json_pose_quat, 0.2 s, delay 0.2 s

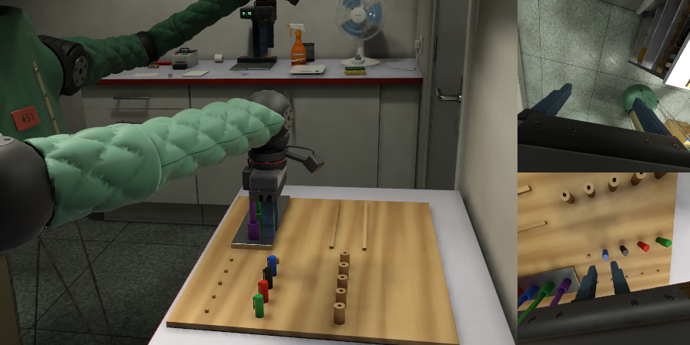R 676 -151 106, 0 0 -100, -1 -100 0, 26. L 537 692 320, 0 0 -100, 0 -100 0, 110. Base. Camera 841 -1095 555, -18 92 -34, 98 18 -4
{"right": {"position": [0.676, -0.151, 0.106], "rotation": [0.002, -1.000, 0.005, 0.001], "gripper": 0.026}, "left": {"position": [0.537, 0.692, 0.320], "rotation": [0.001, 1.000, 0.001, 0.000], "gripper": 0.110}, "base": [0.000, 0.000, 0.000]}

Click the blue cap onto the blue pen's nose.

{"right": {"position": [0.678, -0.154, 0.076], "rotation": [0.002, -1.000, 0.005, 0.000]}, "left": {"position": [0.538, 0.692, 0.320], "rotation": [0.000, 1.000, 0.000, 0.000]}}
